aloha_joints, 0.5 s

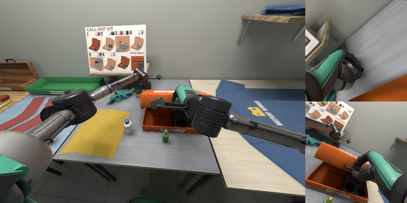R joints 78 34 -75 132 21 -87 83, 464 32 990, 35 23 -91, 92 10 38, 6, tips 15 37 124, 24 57 125, 6 58 126, -10 43 56, -22 42 51. L joints 79 29 -73 54 49 -56 42, 728 244 829, 0 -1 -100, -98 -19 0, 22, tips 16 -30 123, 23 -67 125, 6 -67 124, -10 -41 65, -22 -39 59. Torso joints 221. Base. Head 16 33. Camera 152 25 1278, 71 24 -66, 28 -96 -4
[1.386, 0.513, -1.271, 0.942, 0.849, -0.981, 0.732, 0.23, 0.016, -0.030, 0.123, 0.023, -0.067, 0.125, 0.006, -0.067, 0.124, -0.010, -0.041, 0.065, -0.022, -0.039, 0.059, 1.358, 0.587, -1.301, 2.299, 0.368, -1.515, 1.457, 0.06, 0.015, 0.037, 0.124, 0.024, 0.057, 0.125, 0.006, 0.058, 0.126, -0.010, 0.043, 0.056, -0.022, 0.042, 0.051, 0.221, 0.000, 0.000, 0.000, 0.286, 0.579]

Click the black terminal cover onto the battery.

[1.379, 0.504, -1.297, 0.923, 0.852, -0.950, 0.743, 0.29, 0.015, -0.025, 0.124, 0.024, -0.069, 0.125, 0.006, -0.068, 0.125, -0.010, -0.041, 0.066, -0.022, -0.039, 0.060, 1.360, 0.586, -1.299, 2.301, 0.370, -1.519, 1.457, 0.00, 0.017, 0.048, 0.120, 0.023, 0.054, 0.123, 0.006, 0.052, 0.123, -0.010, 0.043, 0.056, -0.021, 0.042, 0.051, 0.221, 0.000, 0.000, 0.000, 0.285, 0.579]
